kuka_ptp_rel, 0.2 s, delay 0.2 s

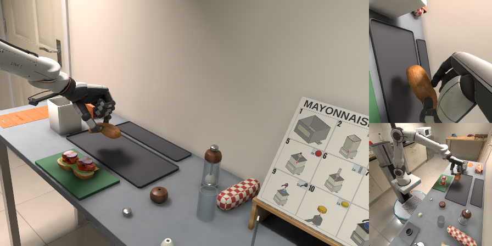R joints -40 11 105 -68 37 20, 631 309 117, 40 -42 -81, 75 66 3, 15, tips 24 41 155, 25 91 156, 9 62 97, -14 58 87, -30 57 78. Torso joints 376. Base. Camera 176 -710 632, 57 72 -40, 80 -59 8

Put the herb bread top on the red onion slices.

PTP_REL {A1 -1.28, A2 -7.36, A3 8.73, A4 -2.40, A5 -0.03, A6 3.69}
GRIP(12.6)
